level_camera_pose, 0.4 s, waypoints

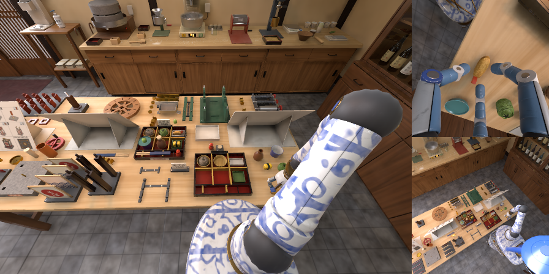R 353 768 301, 1 100 -1, -6 1 100, 40, tips 0 -28 146, 24 14 147, -24 14 146. Base. Camera 825, 0 77 63, 100 0 0
R588692325501600499494501600040t500500500i500500500m500500500 B500500500

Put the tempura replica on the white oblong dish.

R589696327501600499494501600040i500500501
